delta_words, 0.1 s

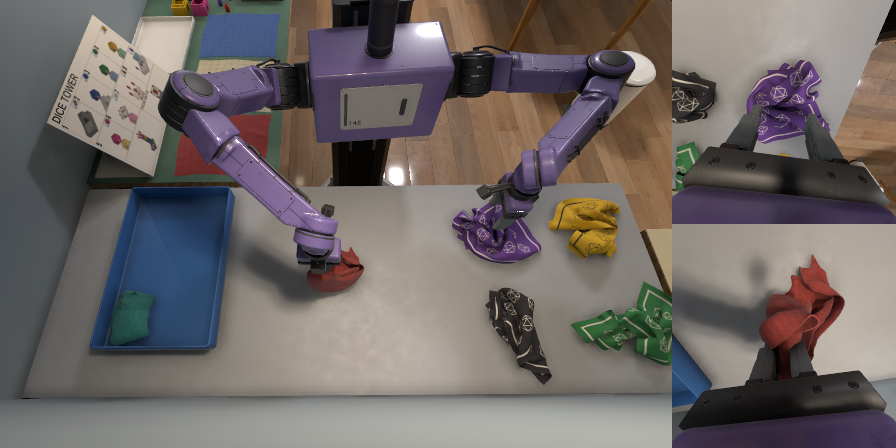R -46 841 274, 1 100 -2, 100 -1 -4, 20. L 407 825 408, 0 100 0, 5 0 100, 61. Base. Camera 1757, -1 91 42, 100 1 0

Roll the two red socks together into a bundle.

R left 58 up 3 near 13 tipnear 1 ccw 1 tipleft 1 close 3 L right 0 tipaway 0
